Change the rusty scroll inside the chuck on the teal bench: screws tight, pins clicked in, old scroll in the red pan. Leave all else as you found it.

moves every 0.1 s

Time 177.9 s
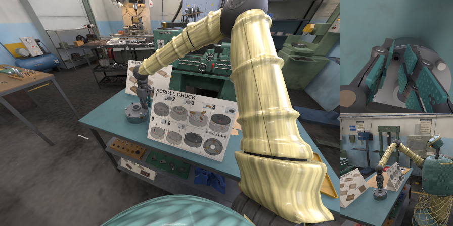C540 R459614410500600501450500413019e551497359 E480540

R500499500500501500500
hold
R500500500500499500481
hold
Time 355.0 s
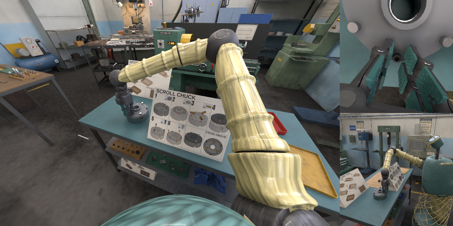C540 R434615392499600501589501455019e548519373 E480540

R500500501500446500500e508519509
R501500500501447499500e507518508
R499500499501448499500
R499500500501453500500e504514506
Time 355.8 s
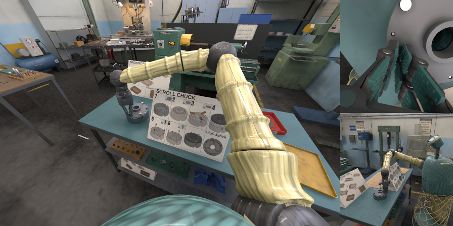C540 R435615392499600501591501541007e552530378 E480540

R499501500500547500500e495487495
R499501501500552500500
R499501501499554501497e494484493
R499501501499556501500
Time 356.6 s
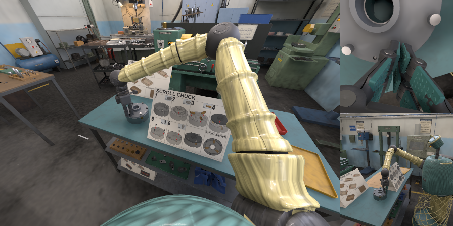C540 R434615393499600501540501408004e546515371 E480540

R499502501499555500500e488479488
R500502500499555500500e488479487
R500502500500556500500e486479486
R500502500500556500500
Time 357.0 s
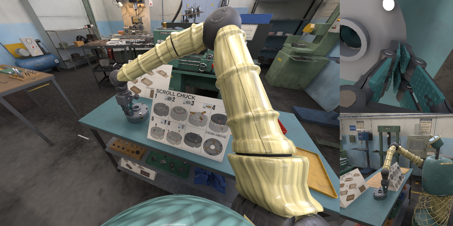C540 R434615392499600501460501408004e541506365 E480540

R500502500500557501500e482476482
R500502500499558500500
R500502501499559500500e477477479
R500502500500559500500
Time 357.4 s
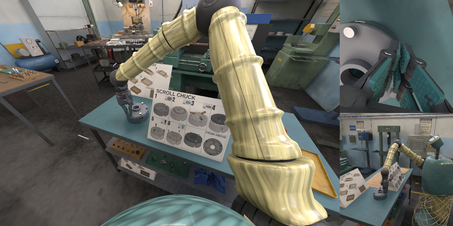C540 R434615393499600501404499471004e532496357 E480540

R500502500500559500500e473477475
R500502501499560500500
R500502501499560500500e470481472
R500502501500560500500
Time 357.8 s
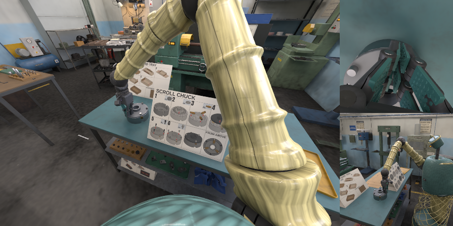C540 R434614393498600501417498556004e521486346 E480540

R500502501500560500500e466484470
R500502501500560500500
R501502501500556500500e465489471
R501502501500547499500
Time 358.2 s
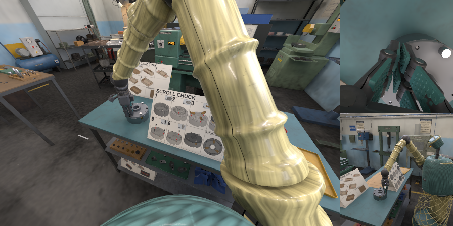C540 R434615393498600501488499599004e507481333 E480540

R501502501500534499500
R501502501500518500500
hold
hold
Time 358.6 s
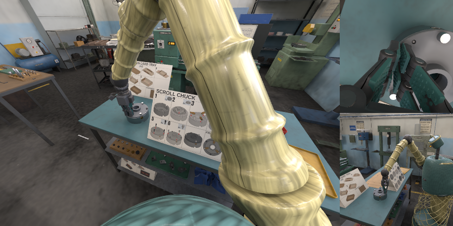C540 R434615392498600501511500599004e501479328 E480540

R500500500500500500500
hold
hold
hold
R500500500500497500513
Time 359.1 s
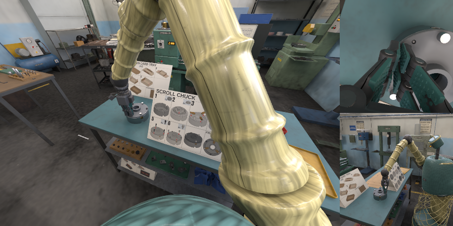C540 R434615392498600501511500599004e501479328 E480540

R500501501501484499500
R501501501501469499500
R500502500501455500500e527507524
R500500500501445500500
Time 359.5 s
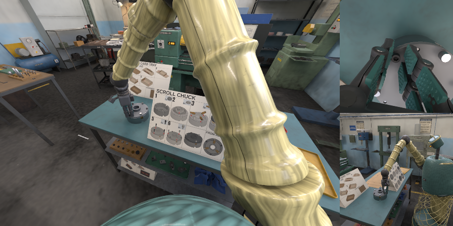C540 R435615393499600501460498592019e508481334 E480540

R500499500501440500500e535513532
R499499500500440499500
R499500500500440499500e533519531
R500501499501441500500
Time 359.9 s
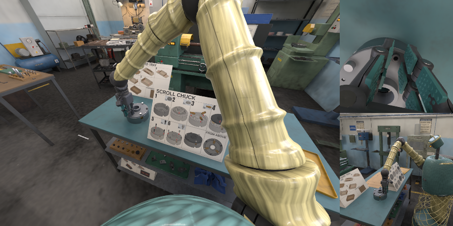C540 R434615393499600501403499526019e522487347 E480540

R500500499501440500500e531522528
R500500499501441500500
R500500500500441499500e525525525
R500500500500441499500
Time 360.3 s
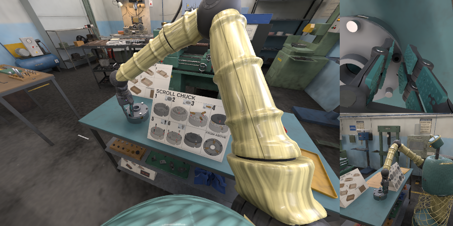C540 R435615392499600501420500441019e534497358 E480540

R499500500501442500500e520526521
R499500499501443500500
R500501500501444499500e516524517
R500500500501445499500
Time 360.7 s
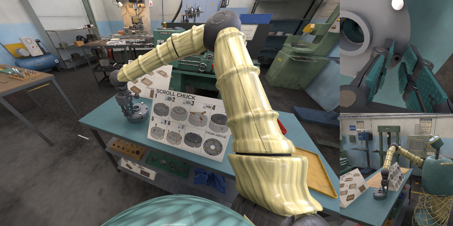C540 R434615393499600501482501402019e542508366 E480540

R500501500500446500500e512522514
R500500499500446500500e512522513
R500500499501446499500e510522512
R500500500501446499500
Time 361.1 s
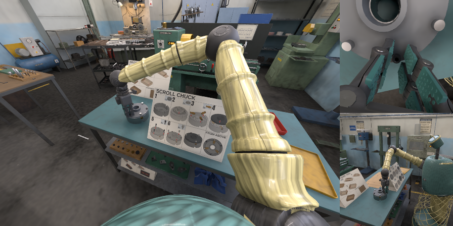C540 R435615392499600501567501426019e547517372 E480540

R499500500501445500500e508519509
R499500500501446500500
R500501499501446500500e507518508
R500500499501446499500e507519508
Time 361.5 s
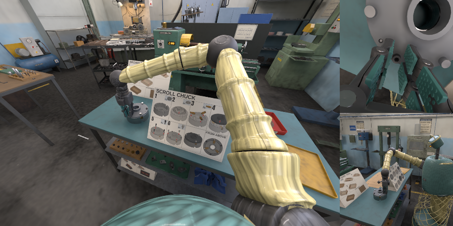C540 R434615392499600501600501498019e550524375 E480540

R500500500501448499500
R499500500500454500500e504514506
R499500500500462500488
R500501500500488500500
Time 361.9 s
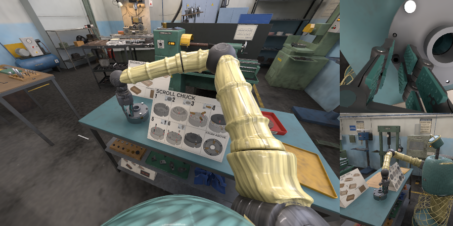C540 R434616393499600501585501553019e552531378 E480540

R500500499500517500500e500496498
R500499500500538500500
R499499501499548500500e495487495
R499499501500553500500
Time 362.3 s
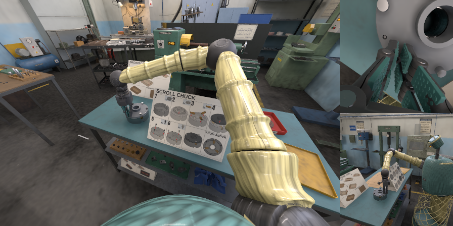C540 R434616392499600500600501502008e550527376 E480540

R499499501500554501497e495483493
R500499501500555501500
R500499501499556501500e493482491
R499499501500556500500e492481490
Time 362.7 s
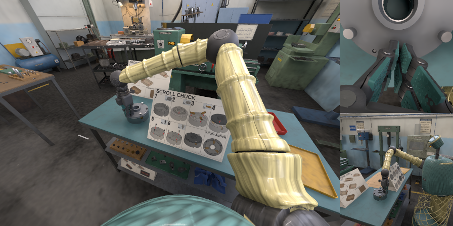C540 R435616392499600501570501429007e548519373 E480540

R499498500500556500500
R499498500500555500500e489478488
R500498500499555500500
R500498501499555501500e488478487
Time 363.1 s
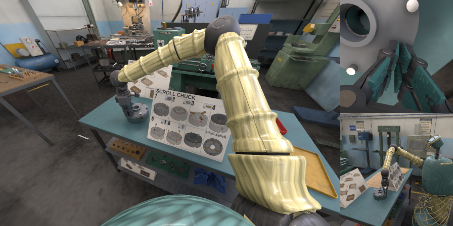C540 R434616392499600500496500400007e543511368 E480540

R500498500500556500500e486477485
R500498500500557500500
R500498500500558500500e482475481
R500498500500557500500
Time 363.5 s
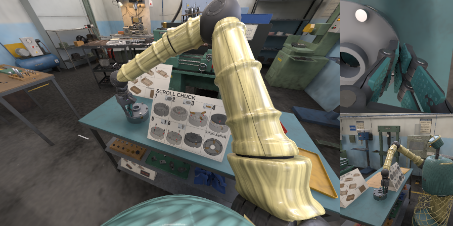C540 R434616392499600501423500437006e537501362 E480540

R500498500499558500500
R500498500499559500500e476476477
R500498500500559500500
R500498500500560500500e472477473
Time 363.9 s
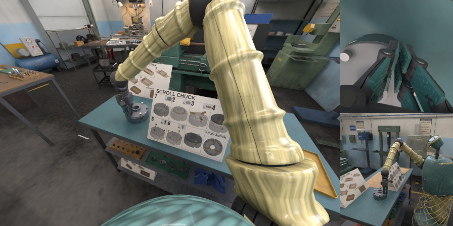C540 R434616392498600501400498509006e527491351 E480540

R500498501500560500500
R500498501499560500500e468481470
R500498501499560500500e467484470
R500498501500560499500e466486469
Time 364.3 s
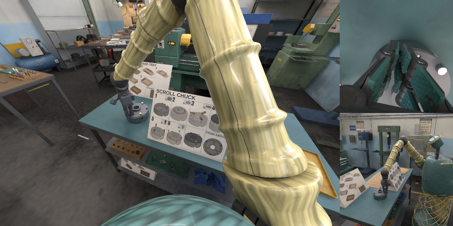C540 R434616392498600500454499589006e514483340 E480540

R501498501500555499500
R501498501500545500500
R501498501501522500513
R500498501501491499500
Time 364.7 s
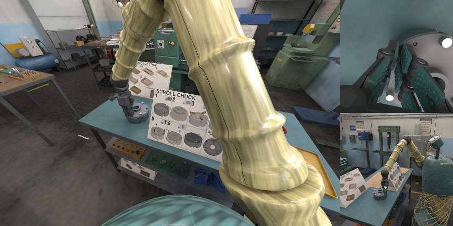C540 R434615393498600501501499600015e504480330 E480540

R500498501501466499500e520504517
R501500500501450499500
R500501499501442500500e534513530
R499501499501440500500
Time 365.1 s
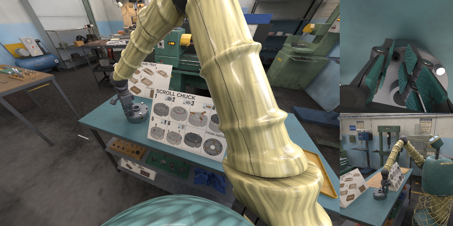C540 R434615392499600501441498581019e514483340 E480540

R500500500500440499500e533518531
R500499500500441499500
R500500500501440500500e530522528
R499501499501441500500
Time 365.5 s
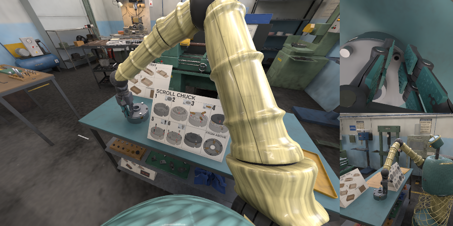C540 R434615393499600501400499493020e528491352 E480540

R500500499501441500500e526525525
R500500499500442499500
R500500500500443499500e520525521
R499500500501443500500
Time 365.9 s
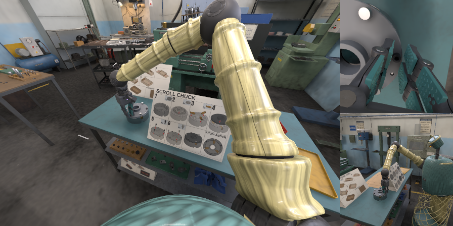C540 R434615393499600501442500419020e537502362 E480540

R499500500501443500500e517524518
R500500499501445499500
R500501500501446499500e513523514
R499500500501446500500
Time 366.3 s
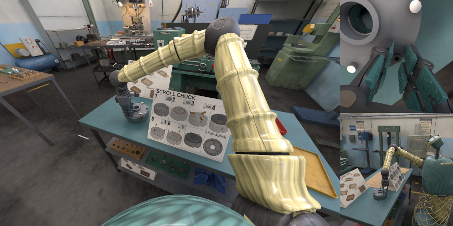C540 R434615393499600502510502401020e544512369 E480540

R500500500500446500500e511522512
R500500499500446499500
R499500499501446499500e508520510
R499500499501446500500
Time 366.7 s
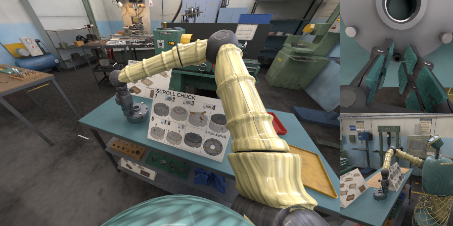C540 R434615392499600501585501447020e548520373 E480540

R500501500501448500500e508519509
R500500500501448500500
R500500500501448499500e505517507
R500500500501449499500
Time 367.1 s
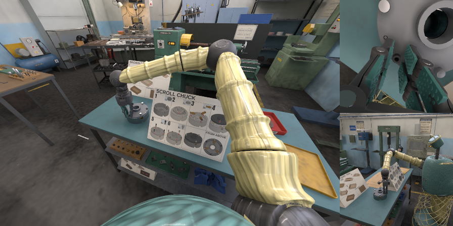C540 R434615393499600501599501513019e551528377 E480540

R500500500500455500500e504514505
R500500499500465500500
R500500499500480500500
hold
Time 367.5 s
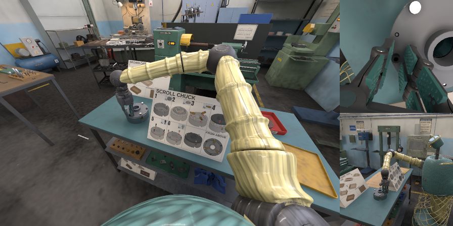C540 R435615392499600501579501561019e552532378 E480540

hold
R500500500500504500481
R499500500500522500500e498497499
R499500499500541500500
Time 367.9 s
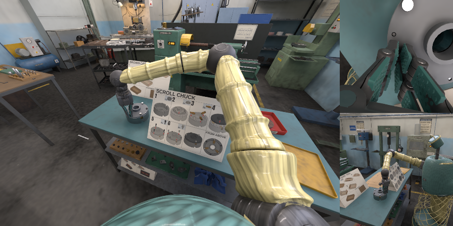C540 R434615392499600501591501542007e552531378 E480540

R499500500499550500500e495486495
R499500500499552501500
R499500500500553501500e495484493
R499500500500553500500
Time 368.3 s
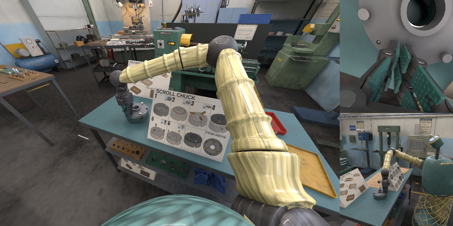C540 R434615392499600501594502466005e550524375 E480540

R499500501499553500500e493483492
R499500501499552501500
R500500501500552501500e493482491
R500500500500551500500
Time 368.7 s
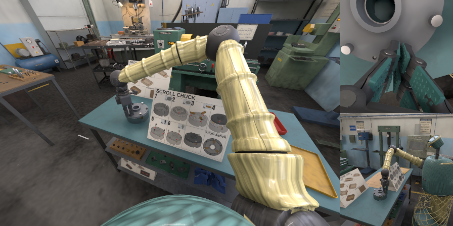C540 R435615392499600501543502410004e547517372 E480540

R499500500499552500500e490481490
R499500500499553500500
R499501500500551500500e488481488
R500501500500551500500
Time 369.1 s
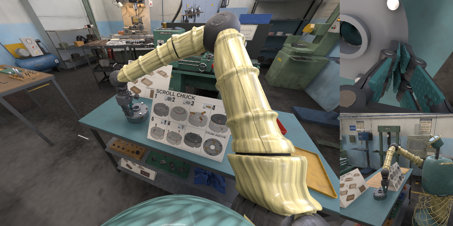C540 R434615393499600501468501405004e542508367 E480540

R500501501499552501500e486479485
R500501501499553501500e484479484
R500501500500552500500e483479483
R500501500500551500500
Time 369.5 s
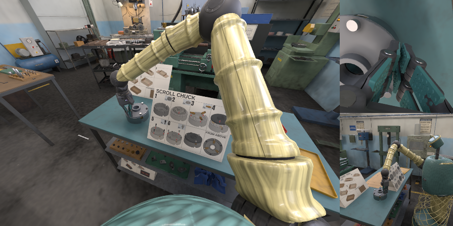C540 R434615392498600501410499456004e535499360 E480540

R500501500500551500500e478479480
R500501501499552500500
R500501501499553500500e475481478
R500501501499552499500
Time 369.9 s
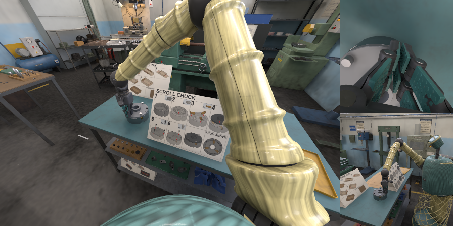C540 R434615393498600501405498531004e526491351 E480540

R500501501500552499500e472482475
R500501501500553500500
R500501501500553500500e471485473
R500501501500551500500
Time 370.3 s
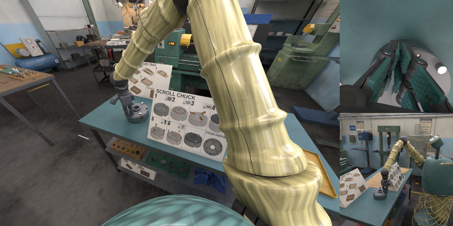C540 R434615393498600500445499584006e515484341 E480540

R500501501500539500500
R500501501500527500500e483495486
R500500500500492500500
hold
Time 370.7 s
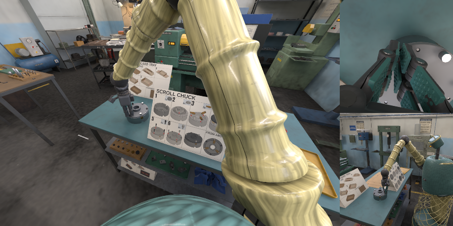C540 R434615392499600501466499594005e510482336 E480540

hold
hold
hold
R500500500500500500518
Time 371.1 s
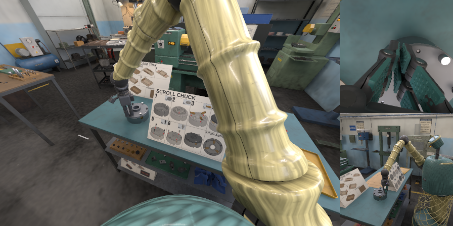C540 R434615392498600500465499594005e511482337 E480540

hold
hold
hold
hold
hold
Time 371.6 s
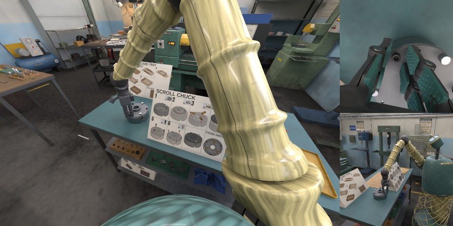C540 R434615392498600500465499594024e511482337 E480540

R500496500500486500500
R500493500501471500500e520505514
R500492501501458500500e528509520
R500492501501449500503e531513524
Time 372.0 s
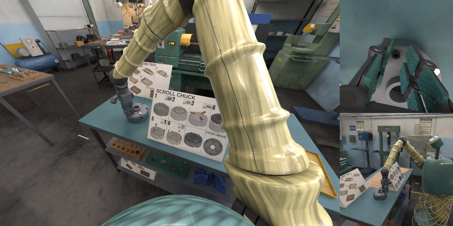C540 R434612393498600501426498567024e518484342 E480540

R499492502501445500500e532516527
R499492504501444500500e530519527
R499493509500443500500e527523527
R499493512500445500500e524525526
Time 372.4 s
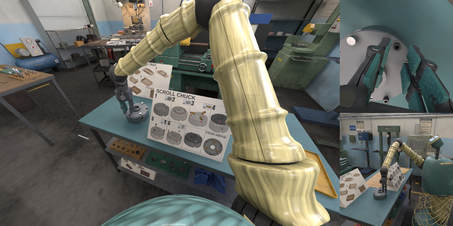C540 R434609395498600500401498489027e531492353 E480540

R499493513501444500500e522526525
R499493513502444500500e519526522
R498496513501445500500e516527521
R498499515501447500500e512528520
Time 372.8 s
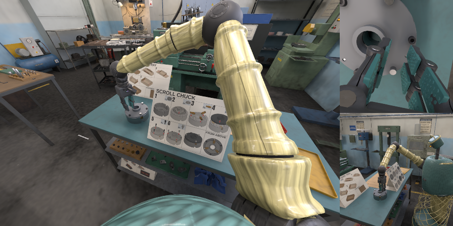C540 R434607400498600500432499426027e539503363 E480540

R498501516501448500500e510527518
R498501516501449500500e508526516
R498501515501449500500e506525514
R498501515501449500500e505524513
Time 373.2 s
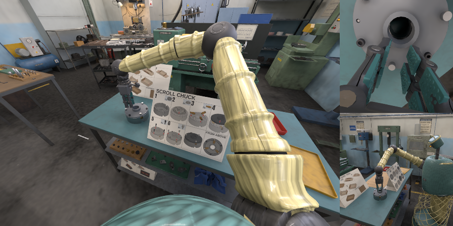C540 R433607407498600500503500400027e543515370 E480540

R498502514502449500500e504523512
R498502514502449500500e504521510
R499502514501449500500e502521509
R499501514501449500500e502521509
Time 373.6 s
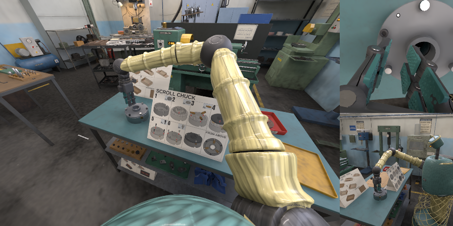C540 R433608414499600500578501437027e544524375 E480540

R498502514501449500500e501520508
R498502512501449500500e502524509
R498502510501449500500e503525509
R499502509501450500500e502520507
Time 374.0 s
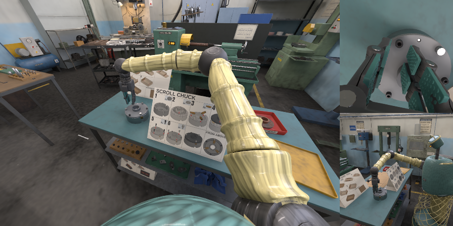C540 R432609419499600500600501508027e545534379 E480540

R500501508502449500500e501514505
R499501507502454500500e500510503
R499501507501462500500e499510503
R499500505500475500500
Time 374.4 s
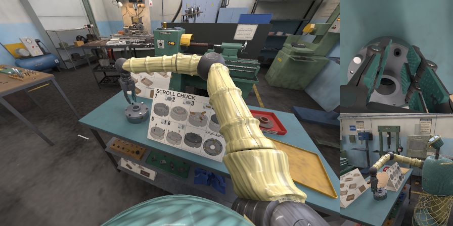C540 R432609422498600500579501561027e545540381 E480540

hold
hold
hold
R499500500
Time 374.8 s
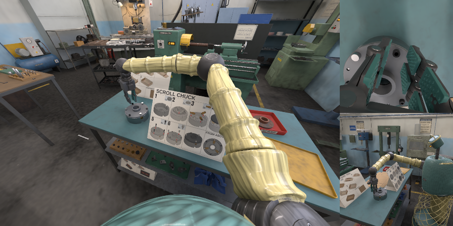C540 R432609423498600500573501568027e545540381 E480540

R500502500500500500493
R500506500
R501510499
R500513499
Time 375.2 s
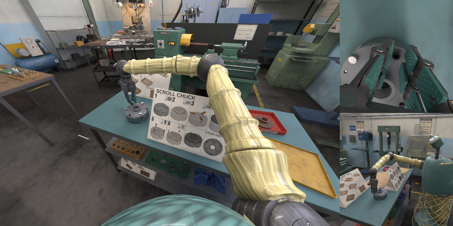C540 R432613423499600500573501568020e545541381 E480540

R500511500
R500506500
R500501499500504500487
R500500499500517500500e499500500
